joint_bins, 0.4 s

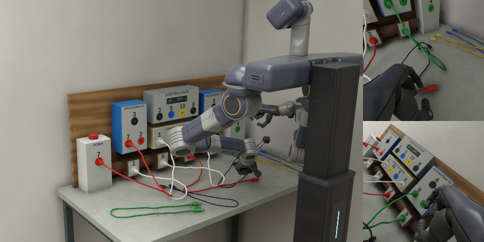R joints 29 20 20 95 66 -93 -71, 494 -323 218, 52 31 -80, 62 51 60, 12, tips 17 28 106, 17 67 108, 6 43 74, -10 40 66, -21 39 59. L joints 9 51 -115 95 0 -54 121, 331 -157 45, -11 -49 -86, -98 22 0, 13, tips 17 -27 106, 17 -67 108, 7 -43 75, -10 -40 67, -21 -39 60. Torso joints 645. Base. Camera -866 1221 769, 75 -61 -26, -63 -78 1

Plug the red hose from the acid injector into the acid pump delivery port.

128 128 128 128 128 128 128 33 128 128 128 128 128 128 128 128 128 128 128 128 128 128 128 125 128 130 123 130 132 126 35 128 128 128 128 128 128 128 128 128 128 128 128 128 128 128 128 128 128 128
